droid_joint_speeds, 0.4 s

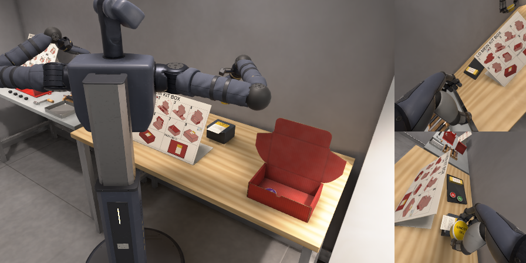R joints 94 122 -89 126 107 -66 -30, 291 -455 1081, -7 -4 -100, 85 52 -8, 41, tips 15 17 124, 21 71 126, 4 73 125, -12 67 122, -28 90 109. L joints 62 74 -38 129 97 -71 3, 420 221 1177, 6 -7 -100, -64 76 -10, 66, tips 15 -6 124, 21 -87 125, 4 -87 125, -12 -88 122, -28 -90 109. Torso joints 768. Base. Camera -1094 -252 1696, 87 -5 -50, -4 -100 2

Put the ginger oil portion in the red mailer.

[0.00, 0.00, 0.00, 0.00, 0.00, 0.00, 0.00, 0.73, -0.001, -0.010, 0.002, 0.000, 0.004, 0.001, 0.000, 0.000, 0.000, 0.000, 0.000, 0.000, 0.000, 0.000, 0.000, 0.00, 0.00, 0.00, 0.00, 0.00, 0.00, 0.00, 0.31, 0.000, 0.000, 0.000, 0.000, 0.000, 0.000, 0.000, 0.000, 0.000, 0.000, 0.000, 0.000, 0.000, 0.000, 0.000, 0.000, 0.000, 0.000, -0.615]
